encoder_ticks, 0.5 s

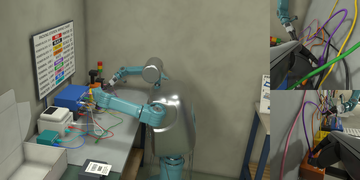R joints 117 75 -111 73 155 -49 -137, 640 -456 41, 75 3 -66, 1 100 5, 5, tips 14 33 125, 15 60 126, 7 45 65. L joints 119 1 -112 71 -61 30 132, 604 -140 20, 38 -10 -92, 16 99 -4, 6, tips 19 -34 124, 17 -64 127, 7 -45 62. Torso joints 139. Base. Camera -2 1637 974, 16 -90 -40, -98 -19 4
3381,2902,788,2882,3810,1487,493,5,14,33,125,15,60,126,7,45,65,3406,2055,779,2859,1354,2387,3553,6,19,-34,124,17,-64,127,7,-45,62,139,0,0,2048

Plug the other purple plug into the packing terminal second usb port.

3381,2903,788,2882,3810,1487,493,0,15,40,123,16,53,124,6,45,65,3430,2060,794,2862,1367,2409,3556,15,16,-26,124,16,-69,126,7,-43,71,139,0,0,2048
